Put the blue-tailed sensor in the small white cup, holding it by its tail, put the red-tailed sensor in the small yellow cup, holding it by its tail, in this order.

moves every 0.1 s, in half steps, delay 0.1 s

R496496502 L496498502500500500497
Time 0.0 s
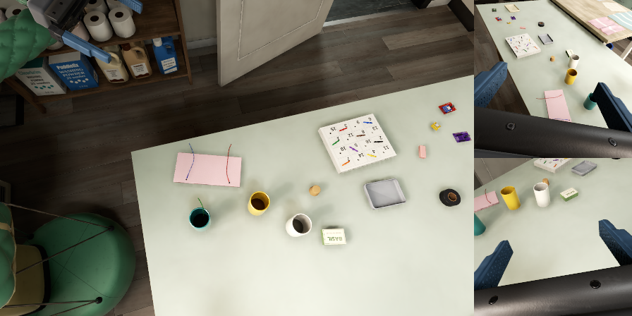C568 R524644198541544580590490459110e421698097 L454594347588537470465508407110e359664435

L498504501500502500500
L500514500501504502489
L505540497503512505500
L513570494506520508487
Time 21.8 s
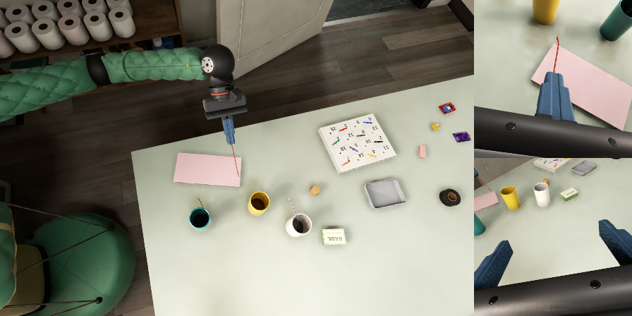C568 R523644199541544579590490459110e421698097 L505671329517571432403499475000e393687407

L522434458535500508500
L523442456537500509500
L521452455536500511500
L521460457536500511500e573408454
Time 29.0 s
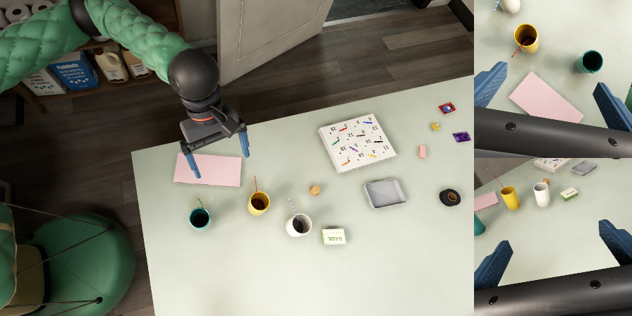C568 R524644198541544580590490459110e421698097 L498645303523586455409503458110e403639413

hold
hold
hold
hold
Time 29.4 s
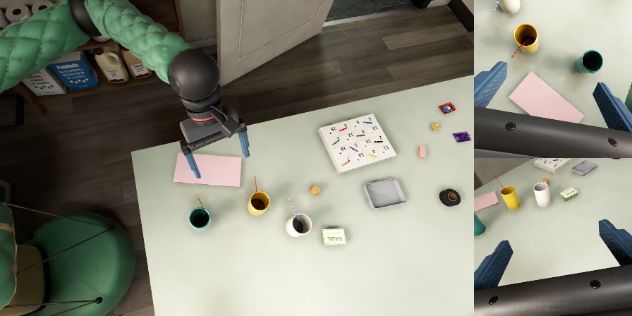C568 R524644198541544580590490459110e421698097 L498645303523586455409503458110e403639413

done
